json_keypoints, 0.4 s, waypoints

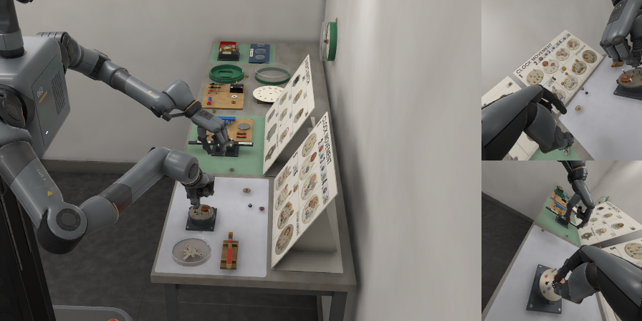R 506 -10 78, 1 1 -100, 35 94 1, 0, tips 17 38 123, 24 54 125, 6 44 67, -13 42 60. L 543 220 113, 22 -10 -97, -88 40 -24, 22, tips 16 -20 124, 26 -72 125, 6 -44 75, -13 -41 66. Base. Camera 684 -1330 1092, -3 84 -55, 100 5 1
{"right": {"points": [505.2, -10.4, 198.3, 502.4, -19.1, 78.2, 509.3, -0.3, 78.4], "thumb": [16.5, 37.5, 123.5], "index": [24.1, 54.4, 124.9], "middle": [5.6, 43.8, 67.3], "ring": [-13.4, 41.7, 59.7]}, "left": {"points": [516.1, 231.6, 229.1, 524.1, 228.2, 107.6, 561.2, 211.3, 117.8], "thumb": [16.3, -19.6, 123.7], "index": [25.8, -72.4, 125.0], "middle": [5.6, -43.8, 74.9], "ring": [-13.2, -40.7, 66.2]}, "base": [0.0, 0.0, 0.000]}

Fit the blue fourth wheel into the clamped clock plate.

{"right": {"points": [504.6, -11.8, 183.8, 501.8, -20.5, 63.7, 508.8, -1.6, 63.9], "thumb": [19.0, 43.0, 122.2], "index": [23.2, 48.5, 122.8], "middle": [5.6, 43.8, 67.2], "ring": [-13.4, 41.7, 59.6]}, "left": {"points": [516.0, 231.5, 229.2, 523.9, 228.1, 107.7, 561.1, 211.1, 117.9], "thumb": [16.4, -19.1, 123.7], "index": [25.5, -71.9, 124.7], "middle": [5.6, -43.9, 74.6], "ring": [-13.4, -40.6, 65.6]}}
